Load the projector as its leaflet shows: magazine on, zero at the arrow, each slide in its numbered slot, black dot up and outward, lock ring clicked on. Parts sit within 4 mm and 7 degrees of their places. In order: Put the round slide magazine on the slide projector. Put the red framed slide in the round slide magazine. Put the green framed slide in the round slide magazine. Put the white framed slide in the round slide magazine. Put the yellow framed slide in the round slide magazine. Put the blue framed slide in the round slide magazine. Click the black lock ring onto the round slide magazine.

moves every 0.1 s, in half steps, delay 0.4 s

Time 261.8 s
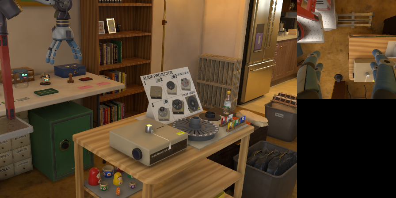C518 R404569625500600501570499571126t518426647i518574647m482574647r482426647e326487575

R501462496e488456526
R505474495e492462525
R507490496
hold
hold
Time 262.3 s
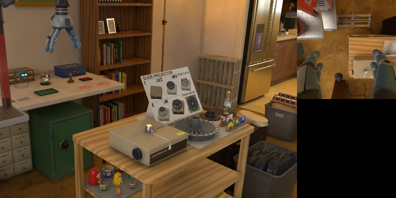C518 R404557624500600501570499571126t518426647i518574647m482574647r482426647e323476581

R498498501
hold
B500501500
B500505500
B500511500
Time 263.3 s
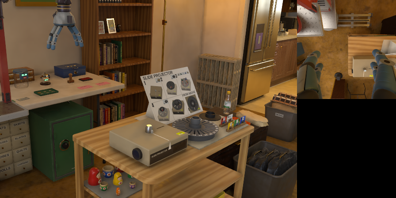C518 R408557626501600501570499571126t518426647i518574647m482574647r482426647e325473586

B501549499
B501554499
B501559500
B501563500
B501567500
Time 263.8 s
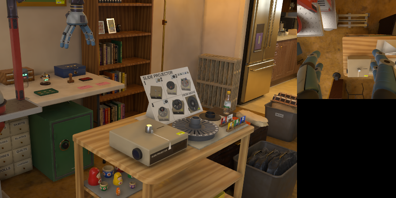C518 R424557642501600501570499571126t518426647i518574647m482574647r482426647e339473600

B501570499
B501573499
B501575499
B501577500
B501577500
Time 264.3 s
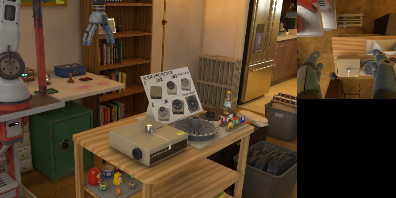C518 R448557666501600501570499571126t518426647i518574647m482574647r482426647e363473623

B501578500
B501577499
B500576499
B500575500
B501573500
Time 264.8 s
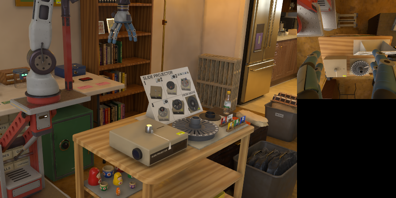C518 R473557691501600501570499571126t518426647i518574647m482574647r482426647e391473650

B501570500
B501566499
B501562499
B500558500
B500553500
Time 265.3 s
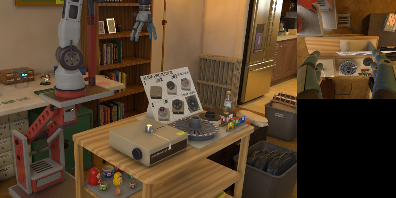C518 R501557717500600501570499571126t518426647i518574647m482574647r482426647e418473677

B501548500
B501543499
B500537500
B500530500
B500523500
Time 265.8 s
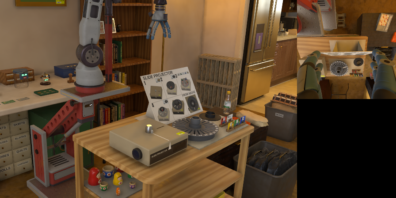C518 R521557738501600501571499571126t518426647i518574647m482574647r482426647e438473697

B500517500
B500511500
hold
hold
hold
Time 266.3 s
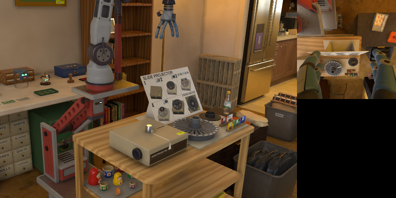C518 R532557748500600501571499571126t518426647i518574647m482574647r482426647e449473708

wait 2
E496500
E480499
E451497
E416494
E384492
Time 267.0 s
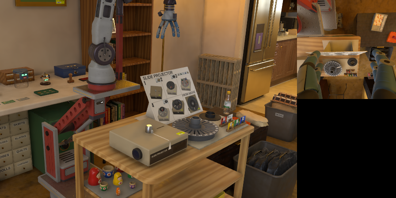C518 R532557749501600501571499571126t518426647i518574647m482574647r482426647e450473709

E361490
E351490
E354490
E370491
E398493
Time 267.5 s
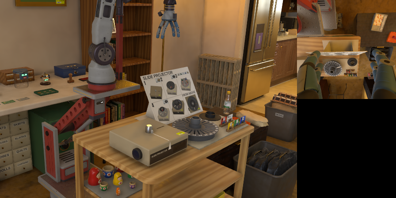C518 R532557749501600501571499571126t518426647i518574647m482574647r482426647e450473709

E435495
hold
hold
hold
hold
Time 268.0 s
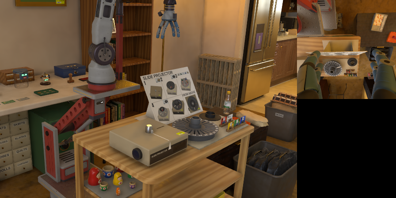C518 R532557749501600501571499571126t518426647i518574647m482574647r482426647e450473709

hold
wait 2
B500507500
B500521500
B500537500
B501545500
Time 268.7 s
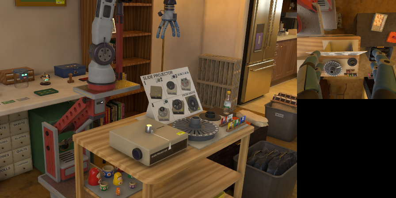C518 R532557749501600501571499571126t518426647i518574647m482574647r482426647e450473709

B501542500
B500529500
B500512500
hold
hold
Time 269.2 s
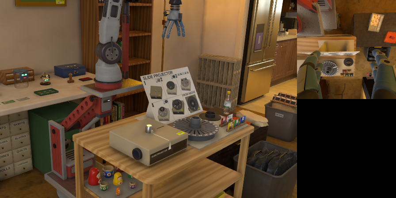C518 R545557760500600501571499571126t518426647i518574647m482574647r482426647e462473720

hold
hold
hold
R503504487t500501500
R506508468t500504500i500496500m500496500r500504500
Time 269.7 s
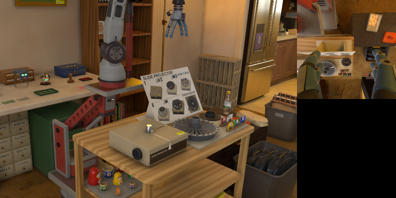C518 R546557762501600501571499571126t518426647i518574647m482574647r482426647e464473722

R510518441t500507500i500493500m500493500r500507500
R512526417t500509500i500490500m500490500r500510500
R516532396t500510500i500490500m500490500r500510500
R518536390t500509500i500489500m500489500r500511500
R521540387t500507500i500489500m500489500r500511500
R519544386t500505500i500489500m500489500r500511500
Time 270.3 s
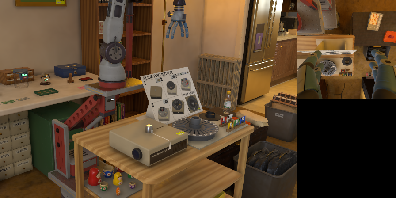C518 R548559754501600501571499571120t518432647i518568647m482568647r482432647e463473721

R518546388t500505500i500489500m500489500r500511500
R518546390t500506500i500489500m500489500r500511500
R518548390t500507500i500489500m500489500r500511500
R518552390499500502500t500508500i500496500m500496500r500504500
R518554390t500509500i500496500m500496500r500504500
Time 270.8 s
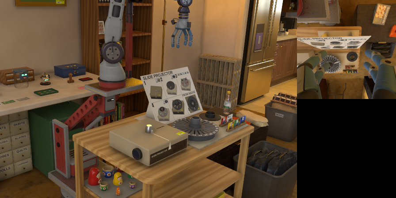C518 R553569726501600501571499571091t518444647i518551647m482551647r482449647e466474717

R519558393t500509500i500497500m500497500r500503500
R519560396t500500499i500494499m500494499r500506499
R518564398t500512498i500476495m500476495r500524495
R518568400t500502500i500499500m500499500r500501500
R518572403t500503501i500505501m500505501r500495501
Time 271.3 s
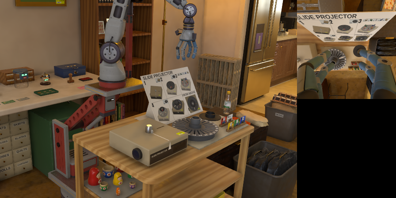C518 R558584695500600502571499571067t518458647i518540647m482540647r482460647e478476711

R518576406t500498501
R514582411
R514588418
R513594425
R512600435
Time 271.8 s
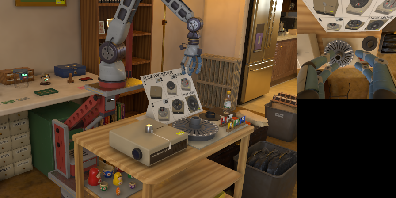C518 R563599672500600501571499571057t518462647i518535647m482535647r482465647e494483698

R509606445
R508606460
R503598474
R502574488
R501546496
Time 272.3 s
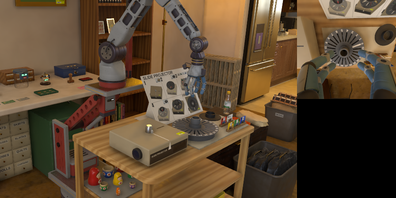C518 R566623652500600501571500571059t518462647i518538647m482538647r482462647e509496683

R501522498
R500508500
hold
hold
hold
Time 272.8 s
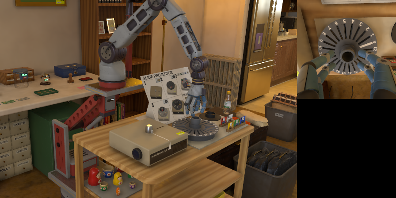C518 R567642647500600500571500571059t518462647i518538647m482538647r482462647e517506676

R506510499500532500500t500502500i500498500m500498500r500502500
R510522498500566500500t500505500i500495500m500495500r500505500
R511532499500594500500t500505500
R506534499498606499500t500506500i500495500m500495500r500505500
R503534500498602499500t500506500i500495500m500495500r500505500
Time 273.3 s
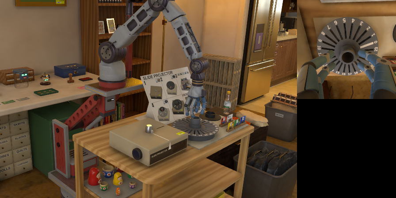C518 R567643647500600500576500565059t518463647i518537647m482537647r482463647e518506676

R500530500498586499500t500506500i500495500m500495500r500505500
R503518500500552500500t500506500i500494500m500494500r500506500
R500506500t500506500i500494500m500494500r500506500
Rt500501500i500494500m500494500r500502500
Rt500502499i500498499m500498499r500502499
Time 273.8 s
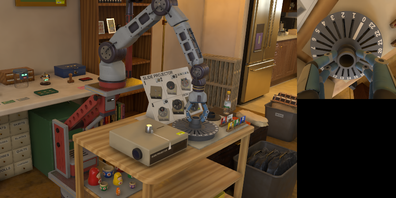C518 R569652647501600500599499487043t518472647i518530647m482530647r482470647e522512674

Rt500510497i500487496m500487496r500513496
Rt500518494i500477492m500477492r500524492
Rt500523492i500470488m500469488r500531488
Rt500518493i500474490m500474490r500525491
R500494500t499515495i500478492m500478492r500521493
R500482500t499517493i500475490m500475490r500524491
R498462499498498499500t499519493i500472489m500472489r500527490
R492438494498492499500t499520492i500471488m500470488r500528489
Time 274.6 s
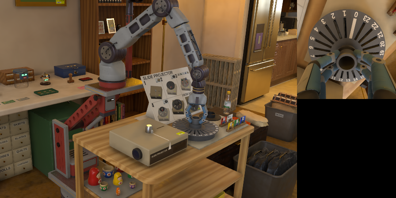C518 R569652647501600500598499479031t519477646i518525646m482525646r482476646e522512674

R478418482500474500500t499518493i500473489m500473489r500525490
R458408465500450500500t499520492i500471488m500471488r500528489
R439412452500434500500
R425424443500428500500
R417438437502426501500
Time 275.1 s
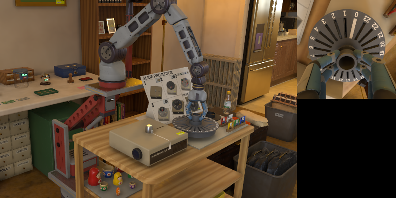C518 R568644646501600499599499483031t519477646i518525646m482525646r482476646e516505676

R412446434502424501500
R408454432500424500500
R407462430499426502500
R407470428499426502500
R407476428499426502500
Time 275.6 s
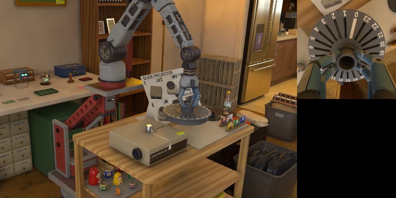C518 R548623631502600500588498548031t519477646i518525646m482525646r482476646e498493674

R404484428499426502500
R404492428499426502500
R412504434499434502500
R427516444500450500500
R449526461500470500500
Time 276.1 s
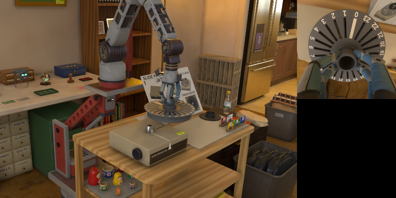C518 R526616614501600500546499589031t519477646i518525646m482525646r482476646e484489669

R473526480499486502500
R491518495
R498508499
hold
hold
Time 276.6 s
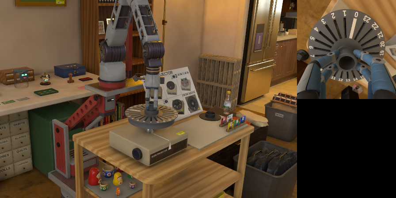C518 R507620600501600500504500600031t519477646i518525646m482525646r482476646e477492661

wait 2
R501502498
R501508496
R501514496501498498500
R498518499
R499522502500500500500
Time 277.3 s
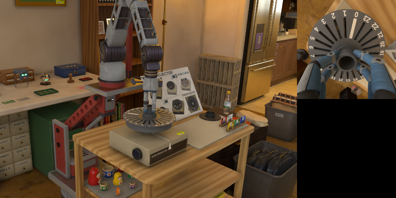C518 R507622600500600499503501600031t519477646i518525646m482525646r482476646e478493660

R499522502
R500522500
R500522500
R500522500
R502526501i501471488m501471488r501527489
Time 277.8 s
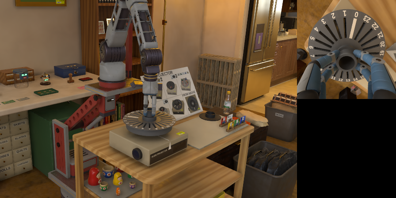C518 R507627599501600500502500600031t519477646i518525646m482525646r482476646e479495657

R503526500
hold
hold
R501506498
R500494500
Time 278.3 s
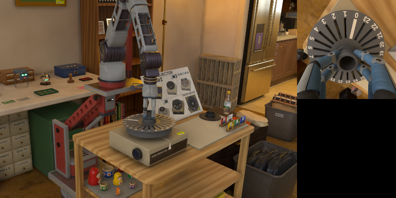C518 R507629599501600499502501600031t519479645i518526646m482526646r482478645e480496656

R500492500
hold
hold
hold
R502488501
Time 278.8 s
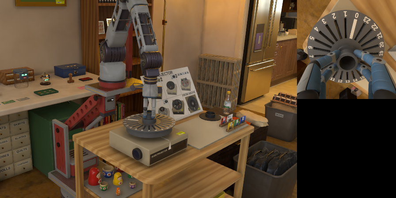C518 R507629599501600500502500600031t519478646i518525646m482525646r482477645e479496656

R500478500
R500470500500506500500
R500472500500516500500
R500478500498532499500
R500486500498548499500
R500492500500568500500
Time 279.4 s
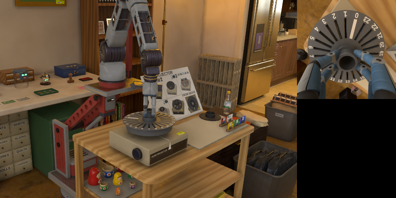C518 R507625599501600500504500600031t519478646i518525646m482525646r482477645e479494658

R502494501500582500500i500471489m500472490r500527489
R502496501498592499500
R500496500498598499500
R500496500498600499500
R500498500498602499500
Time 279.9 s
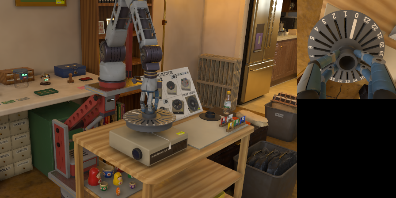C518 R507622600501600499550500587031t519478646i518525646m482525646r482477645e478493660

R502498501498602499500
R502498501498600499500
R502498501498600499500
R499498502500600497500
R500498500500600497500
